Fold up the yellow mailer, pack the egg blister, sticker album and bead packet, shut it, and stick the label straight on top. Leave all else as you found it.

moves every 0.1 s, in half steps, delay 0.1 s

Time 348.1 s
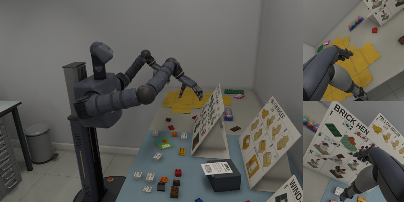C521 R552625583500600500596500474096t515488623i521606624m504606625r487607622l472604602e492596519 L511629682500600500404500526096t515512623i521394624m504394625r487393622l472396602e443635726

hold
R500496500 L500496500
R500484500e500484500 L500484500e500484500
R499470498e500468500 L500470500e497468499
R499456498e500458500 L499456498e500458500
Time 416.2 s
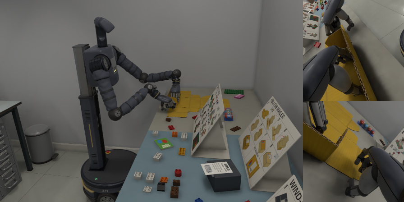C521 R526680664520598496596479481024t516520608i516574610m506544573r490540565l479539559e435663621 L537678708499600499521501598083t515502625i521404625m504405625r487404622l473405607e478644765

R527510495t500496499
R528508497t500493500
R527510495 Lm498482500
R525510494
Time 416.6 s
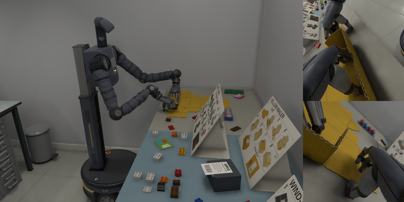C521 R530681664520598496596479481030t515515607i516577608m506544574r490540566l479539560e437663621 L537678708499600499521501598083t515502624i521404625m503404625r487404622l473405607e478644765

hold
R515506498493500493500
R512498500482500483500t501503499 Lt500497501m500483500
R509492504475498478500
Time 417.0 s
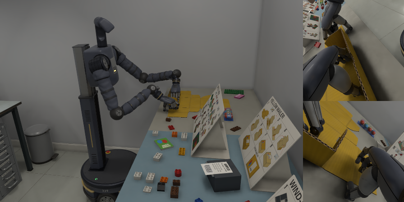C521 R531681663522597494596478481033t516513608i516577608m506544574r490540566l479539560e438663621 L537678708499600499520501598084t515502624i521404625m503404625r487404622l473405607e478645765

R508488505474498476500t501504498
R506486506473496475500t500505498 Lt500497500m500483500
R507486507473494475500
R510486508473494479500t500504498 Lm501483500
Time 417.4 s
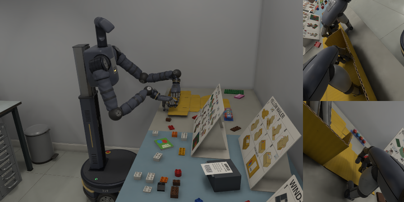C521 R531678664538590476591459489031t516514608i516577608m506544574r490540566l479539560e435663621 L537678708499600499520501598084t515502625i521404625m503404625r487404622l473405607e478645765

R511488507475496483500e507496496
R512492504484498489500e509496495 Lm501484500
R513498502495498496500t501503498
hold
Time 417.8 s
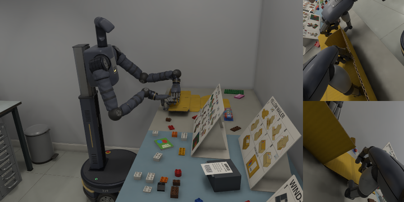C521 R530674665549579464585447500030t516516607i516577608m506544574r490540566l479539560e435663620 L537678708499600499520501598084t515502624i521404625m503403625r487404622l473405607e478644765

Lm501485501
Lt499497501m502485501
R515502498498500501500
R518500498493498504500
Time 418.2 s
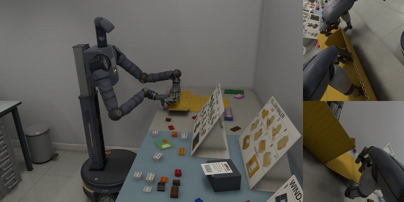C521 R530674665550579464585447501029t516517607i516577608m506544574r490540566l479539560e435663620 L537678708500600499520501598084t515502624i521404625m503404625r487404622l473405607e478644765

R522496501487498506500
R522490505480500505500 Lm502485501
R520486509474500504500
R517484513479500504500t500502499 Lm503485501
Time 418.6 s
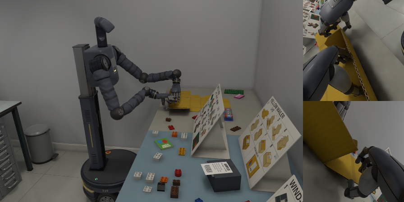C521 R531673665547576455587451507029t517516607i516577608m506544574r490540566l479539560e438663622 L537678708500600499519501598083t515502624i521404625m503404625r487404622l473404607e478644765

R517484513485500502500
R517486513488500503500t500501499 Lm504486501
R518486514488500503500
R519486516489500502500
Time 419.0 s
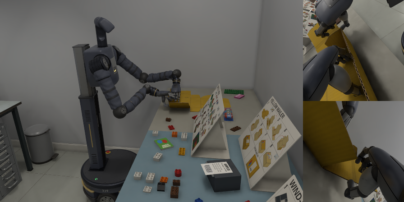C521 R532669668545571446588454513030t516516607i516577608m506544574r490540566l479539560e442662626 L537678708500600499519501598083t516502624i521404625m503404625r487404622l473404607e478644765

R518488514491500501500t500502499
Rt500502499 Lt498497500m504486500
Lm505486500
hold
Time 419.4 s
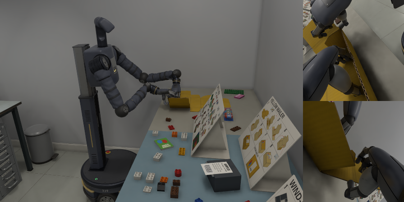C521 R532666670544569443588456515030t516515607i516577608m506544574r490540566l479539560e445661629 L537678708500600499519501598084t516502624i521404625m503403625r487404622l473404607e478644765

R506504499501500502500t500503499
R491508496505504504500
R475512497507506507500 Lm504488501
R466512498508506509500t500499500 Lt497497501
R474504495511502510500t500498501e486506492
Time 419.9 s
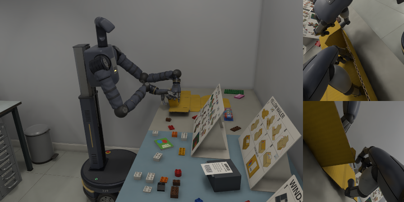C521 R529667670542571444590457512028t516518606i516577608m506544574r490540566l479539560e443662630 L538678708500600499519501598084t516502624i521404625m505402625r487404622l473404607e478644765

R492490491515492509500 Lt496497501
R508478486521484508500 L495546503t496500500i500498500m503486501r500498499l500497499
R511472484526482508500 L504524502
R510468482528480506500 L518504503503502505500t496501500m503485501r500497500l500497499
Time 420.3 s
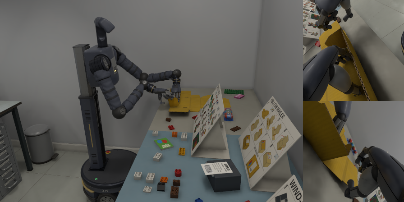C521 R525665669540580454591461512029t516516607i516577608m506544574r490540566l479539560e440663625 L537678708499600499519501598084t516502625i521403625m505402625r487404622l473404607e478645765

R510466482529478505500 L542488502504500502500t499502500m502487500e532464492
R506464480529478505500 L565478507503496498500t502504500i500498500m501494499r500498500l500498499e549444491
R503464482529478505500 L582474515501494494500m498506500e553436483
R505466485529478505500 L574494517500494496500t502502500i500499500m497511500
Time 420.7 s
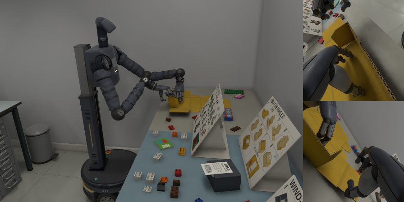C521 R527658665541589478591462518030t516516607i516577608m506544574r490540566l479539560e439661616 L546676709498600500518500598095t513504625i521401625m508388626r487400622l473402606e485638764

R511468484528476506500 L548520513m497511500
R518472484520474506500t499498501i499502501 L520538506501498497500
R528482488508468505500 L506540501m499503500
R534490493498466504500t499497504i499503504 L501538502
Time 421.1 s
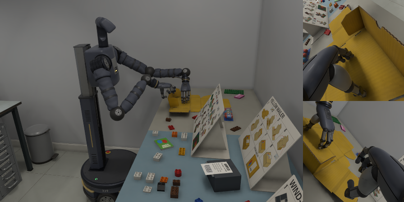C521 R529651663539592502589462527030t516516607i516578608m506544574r490540566l479539560e440656605 L557678711500600500515500599092t515506625i521400625m505399625r487400621l472400605e491630759

R541498494493466504500 L499550503m498501501
R548504494490464504500t500497504i500503505 L500556504
R552506493489464502500t500498503i500502503 L500556507m497499502
R552506493489466502500t500497504i500503505 Lt500496501
